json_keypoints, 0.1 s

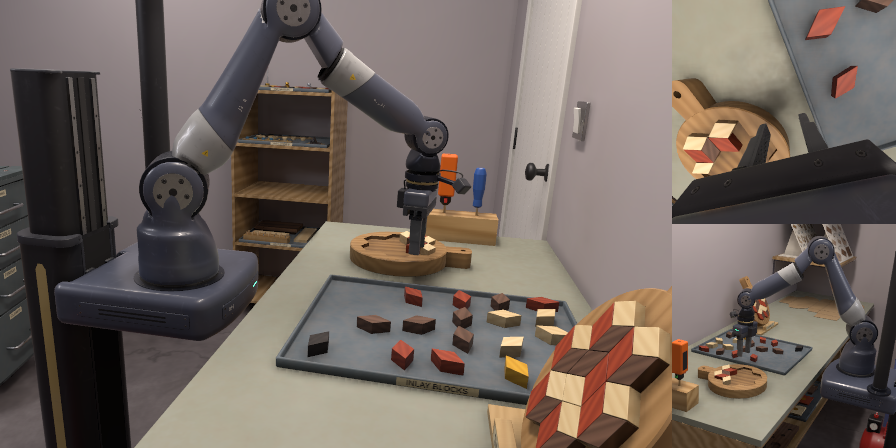R 493 182 83, 0 1 -100, -15 -99 -1, 44. Base. Camera 513 -855 404, -17 95 -27, 98 19 4
{"arm": {"points": [493.0, 180.9, 203.2, 497.6, 213.8, 83.6, 488.0, 151.0, 82.8]}, "base": [0.0, 0.0, 0.000]}

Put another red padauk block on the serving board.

{"arm": {"points": [495.3, 127.2, 199.6, 502.0, 158.7, 79.7, 487.5, 96.8, 79.5]}, "base": [0.2, -0.1, 0.000]}
